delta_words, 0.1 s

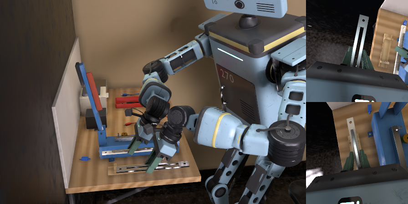R -95 722 1065, -51 86 -7, -13 1 99, 19. L -19 662 878, -50 87 -6, -12 0 99, 27. Base. Camera 811, 0 44 90, 100 1 0

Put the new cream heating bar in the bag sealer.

R right 9 up 30 away 34 tipaway 0 close 19 L right 0 tipaway 0 close 27 B500500500
